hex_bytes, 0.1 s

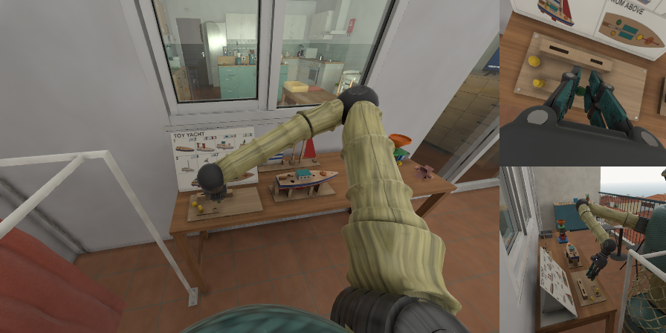R -138 529 505, -10 85 52, 98 0 19, 17. Camera 621, 0 60 80, 100 0 0

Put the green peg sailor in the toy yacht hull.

86E8F57B0800800800FFF
